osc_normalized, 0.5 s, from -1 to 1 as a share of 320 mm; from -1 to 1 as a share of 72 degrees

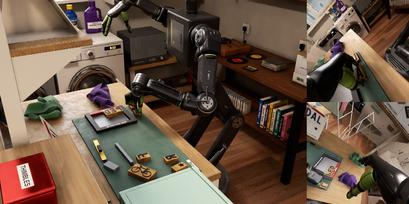R 424 52 398, 0 0 -100, 100 0 0, 96, tips 15 -12 123, 21 106 124, 4 106 125, -13 107 122, -28 104 102. L 383 175 36, 1 -2 -100, -1 100 -2, 28, tips 15 -16 124, 15 -76 125, 6 -44 71, -10 -40 63, -21 -40 57. Base. Camera 790 1551 788, -30 -84 -44, -94 34 -2

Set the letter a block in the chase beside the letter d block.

[0.000, 0.000, 0.000, 0.000, 0.000, 0.000, -1.00, 0.000, 0.000, 0.000, 0.000, 0.000, 0.000, 0.000, 0.000, 0.000, 0.000, 0.000, 0.000, 0.000, 0.000, 0.000, 0.105, -0.021, 0.157, 0.000, 0.002, 0.018, 0.72, 0.000, 0.000, 0.000, 0.000, 0.000, 0.000, 0.000, 0.000, -0.014, 0.000, -0.001, -0.013, 0.000, -0.004, -0.007, 0.000, 0.000, 0.000]
